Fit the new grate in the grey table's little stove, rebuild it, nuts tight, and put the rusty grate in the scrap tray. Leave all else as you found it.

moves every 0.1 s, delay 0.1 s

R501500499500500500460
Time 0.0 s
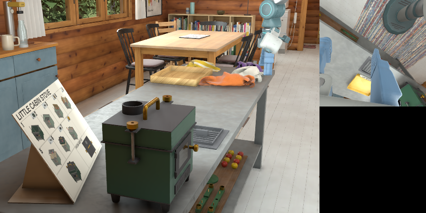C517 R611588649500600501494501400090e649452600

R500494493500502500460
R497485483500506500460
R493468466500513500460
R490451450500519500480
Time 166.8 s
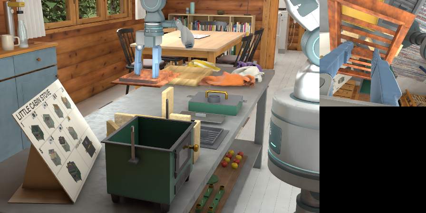C517 R496579597499600500593501464050e576463577

R495552570502501501500
R495564570
R495567568
R496567558
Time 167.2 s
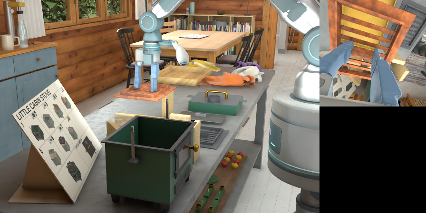C517 R494601625500600500593500463050e565475593

R498567544
R499567525
R500564510
R500554501
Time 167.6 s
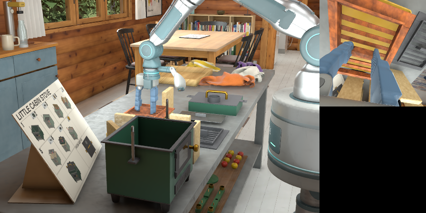C517 R493629641499600500593501463050e555496608

R500540499
R500524498
R500512498
R500503498
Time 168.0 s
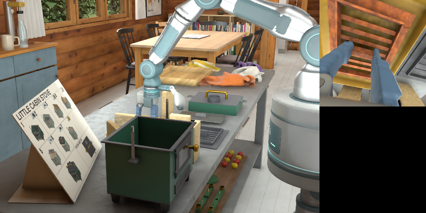C517 R493645642499600501593501463050e549509611

hold
R501499499501501501500
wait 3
R500502499500500500516
hold
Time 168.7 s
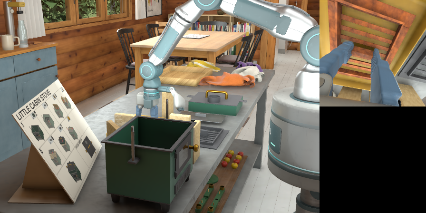C517 R493646641499600501593501463050e549510611

hold
hold
R501497499
R503489499
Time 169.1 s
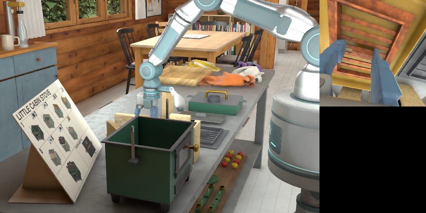C517 R493646641500600501593501463066e548510611

R507478498
R511468497
R520469495
R534479492
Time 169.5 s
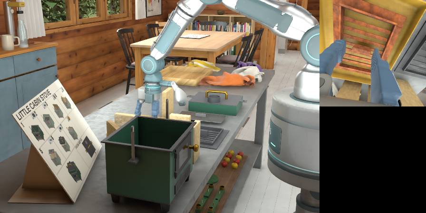C517 R495638641499600501593501463066e551503610

R549492489500500500500
R559498487
R565500486
R566500485
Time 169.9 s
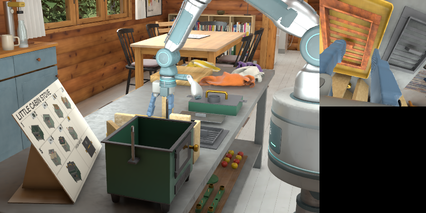C517 R512633637498600501593502463066e559490609

R565500486500501499500
R564500486
R557501488
R545501490
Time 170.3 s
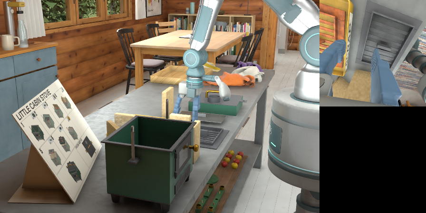C517 R538633632498600502592502462066e569481610

R529504493
R515510496
R505513498
R501511499
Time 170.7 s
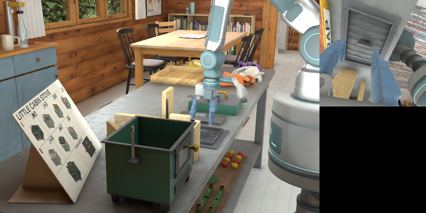C517 R551634629498600501592502462066e572479612

R501506499
R501503499
hold
hold
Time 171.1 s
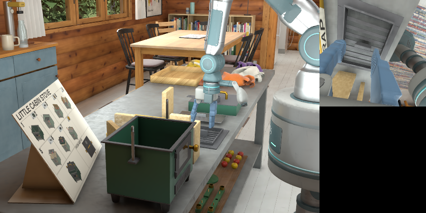C517 R551637629499600501592501462066e571481614

hold
hold
hold
R501500497
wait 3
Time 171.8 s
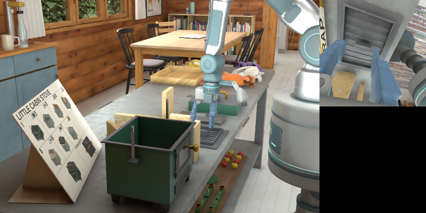C517 R551637628499600501592501462066e570481613

R501517500
R500530500
R498529501
R496515502
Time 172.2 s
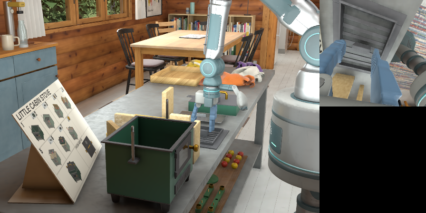C517 R551643628499600501592501462066e567487616

R498506500
hold
R500500500500500500500
R501500500500500500460
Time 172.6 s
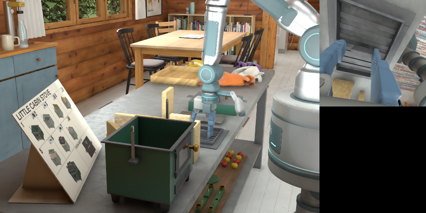C517 R550647629499600501592501462066e565490617

R501500500500500500460
R501501499500500500460
R500500499500500500460
R501500499500500500490
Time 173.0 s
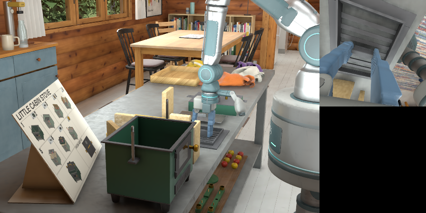C517 R550647629499600501592501462050e565490617

R501500499500500500490
R501499499500500500490
R501494499
R501487499
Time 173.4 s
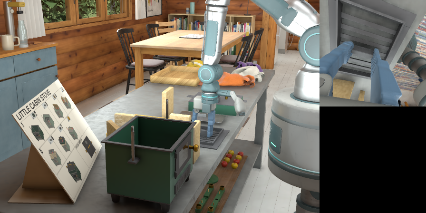C517 R550647629500600501592501462050e565490617

R500481499
R500479499
R500482499
hold
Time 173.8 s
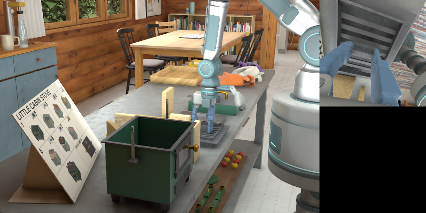C517 R550641629500600500592500462050e567486615

hold
hold
R500497500501500502500
hold
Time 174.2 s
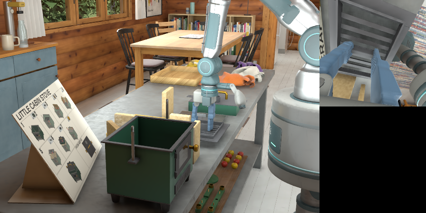C517 R550640629500600500592500462050e568484614

hold
hold
R501487499
R501476499
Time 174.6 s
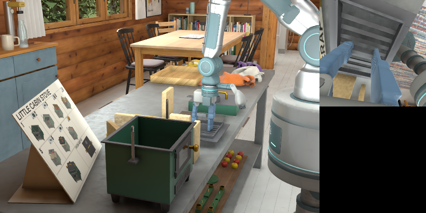C517 R550640629500600501592501462050e569484615

R500457499
R499443497
R495433489
R491431477
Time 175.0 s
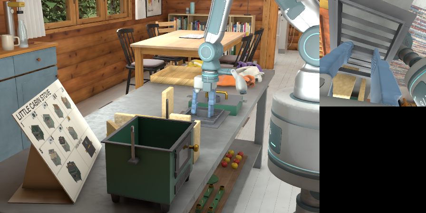C517 R550623628500600501592500462050e577473608

R483430461
R478430447501499500500
R474431439
R473435437
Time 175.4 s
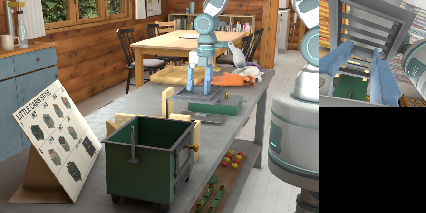C517 R543595612501600502593500462050e591457588

R473448437500499501500
R473463437500499500500
R473481436
R472491436500499500500
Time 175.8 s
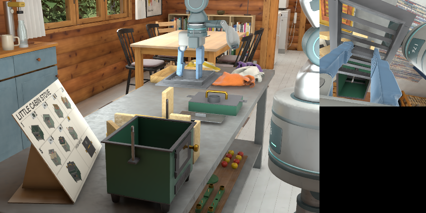C517 R532577587503600503593499463050e601451573

R473497436
R473498437500499501500
R473498437500499501500
R473497436500499500500
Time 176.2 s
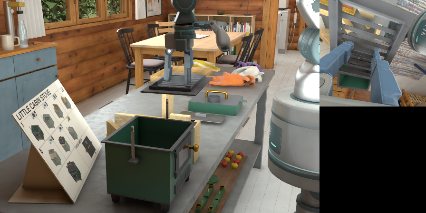C517 R520577562504600504593498464050e594453565

R472497436
R472498436500499501500
R473499438500499501500
R475502441
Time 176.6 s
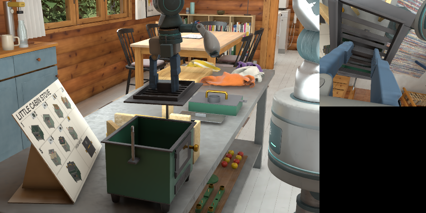C517 R509577536506600504593496464050e584458555

R480515453499499501500
R486529467
R493535484
R497530494
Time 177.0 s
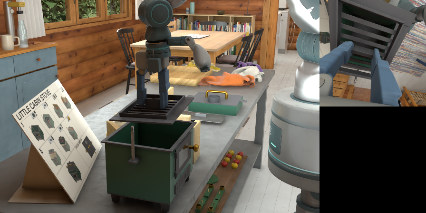C517 R502585519506600504594496466050e573466545

R500519500
R501509501
hold
hold
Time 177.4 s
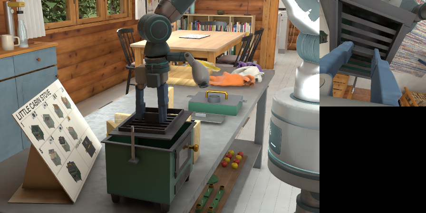C517 R501593518506600503594496466050e569471542

R500497501
hold
hold
hold
hold
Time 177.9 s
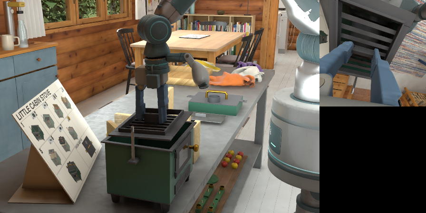C517 R501594518506600503594496466050e568471542

R501496502
hold
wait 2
R500502501
R500506502501500500500
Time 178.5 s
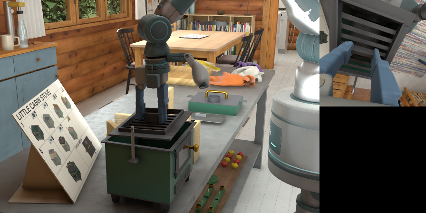C517 R501593519506600503594496465050e568471543

R501508502
R500506501
R499503500
R498501499500500502500
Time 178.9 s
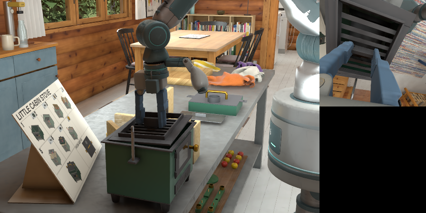C517 R501597519507600504594495465050e566473542

R498504499500500503500
R500512500499500504500
R502520502499500504500
R502527502498500505500
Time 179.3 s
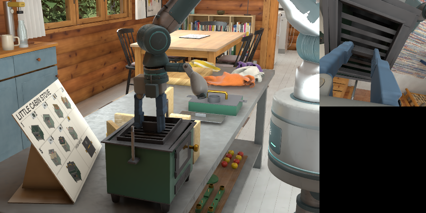C517 R500601518504600503594497465050e565474541

R502534502499500504500
R502537502499500503500
R502535502500500502500
R501530501
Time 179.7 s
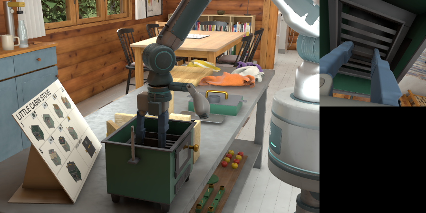C517 R500615518500600501594500466050e560480540

R501520501
R501513501
R500507501
R501505501
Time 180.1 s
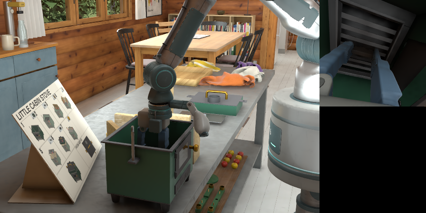C517 R500626518499600501594501466050e555486538

hold
hold
hold
R501502501500500500516
hold
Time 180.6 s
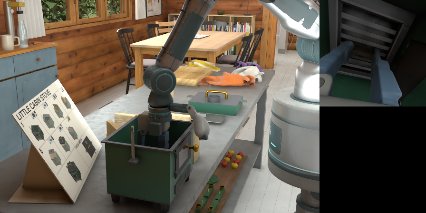C517 R500628519499600501594501465050e554487538

R501502501
hold
R502496501
R504487500
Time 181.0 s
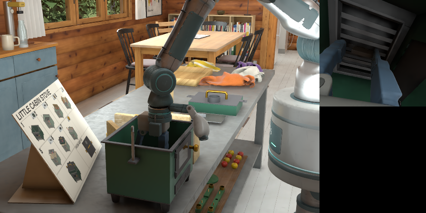C517 R500628518500600501594501466066e554488538

R505469499
R504451500
R502437501500500500470
R501432504
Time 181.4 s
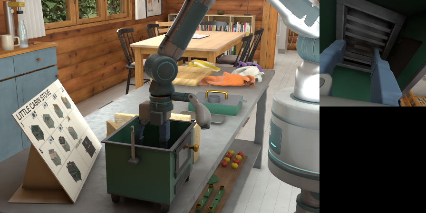C517 R501617518499600501594501466066e560480539

R501432513
R502434528
R504446546
R505462561
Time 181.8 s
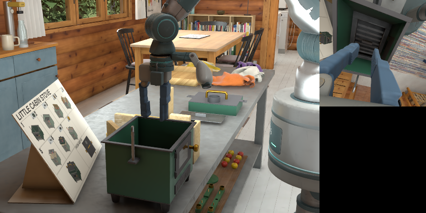C517 R502590523499600501594501466036e573466546

R505480569
R505493572
R506500572
R506501572
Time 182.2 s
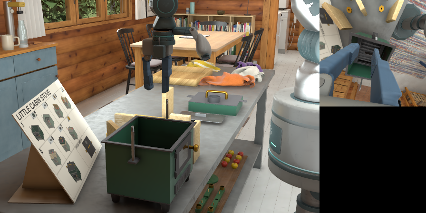C517 R504579548499600500594501466036e581459559

R506501572
R505501572
R505502572501500500500
R505502572
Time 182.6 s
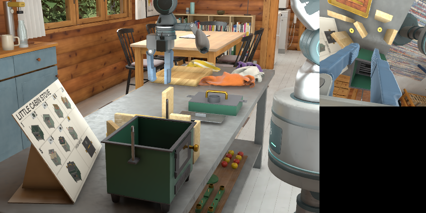C517 R506579577500600500594500466036e583458570

R505502572
R505501572
R505502572501500500500
R505501572
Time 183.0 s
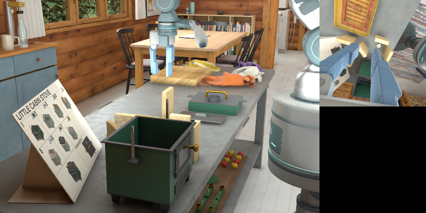C517 R508579605500600500594500466036e582460582

R505502572
R505502571
R505502571
R505501571
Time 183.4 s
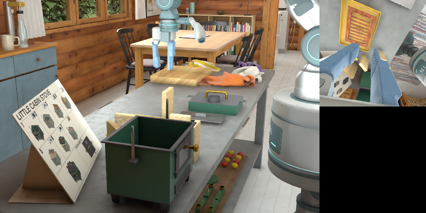C517 R510579634500600500594500466036e581464595

R505502571
R506505571
R505515571
R505530571
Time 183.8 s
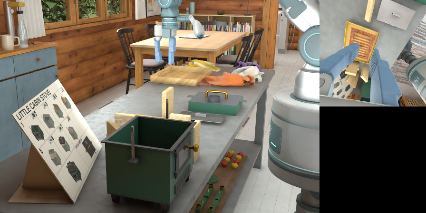C517 R512579663500600500594500466036e578472609

R505548566
R505562556501500501500
R504563538
R503553520
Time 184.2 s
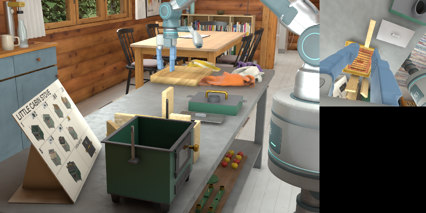C517 R514595689500600500594500466036e574490627

R501535507
R501521501
R501510499
hold
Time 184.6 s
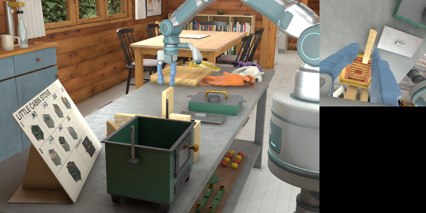C517 R515611694500600500594501466036e571500633

hold
hold
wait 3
R501500497
hold
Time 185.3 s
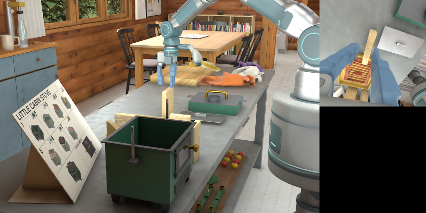C517 R515612694499600501594501466036e571500633

hold
hold
R501516499
R501529499
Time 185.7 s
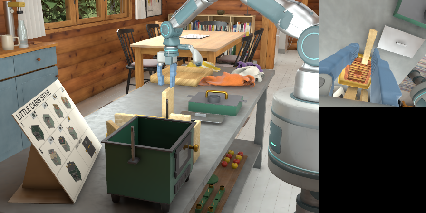C517 R515612694499600501594501466036e571500632

R500530499
R498515500
R498505500
hold
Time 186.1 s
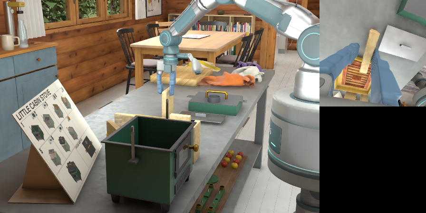C517 R514622694499600501594501466036e569506634

hold
R501500499501501500464
hold
R501500498500500500500
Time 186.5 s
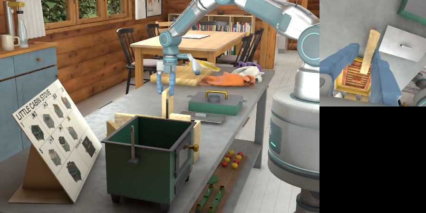C517 R514622694500600501594501465036e569506634

hold
R501500499
hold
R501499499
R501493499
R501486499
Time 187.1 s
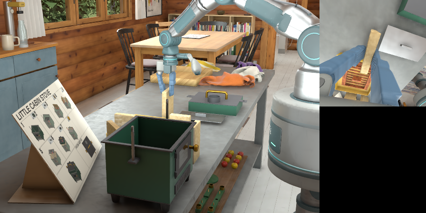C517 R514622694500600501594501466019e569506634

R500480500
R501481499
R501486499
R501492499
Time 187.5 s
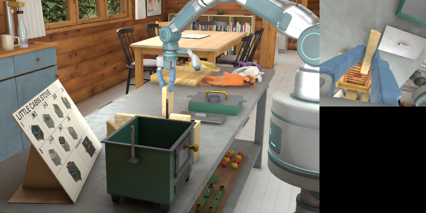C517 R514616694500600501594500465019e570503633

hold
hold
R499489489
R497476476
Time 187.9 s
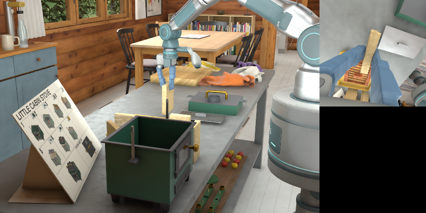C517 R514615694500600501594500465019e570502633

R493455456
R491440441
R489429431
R489428429
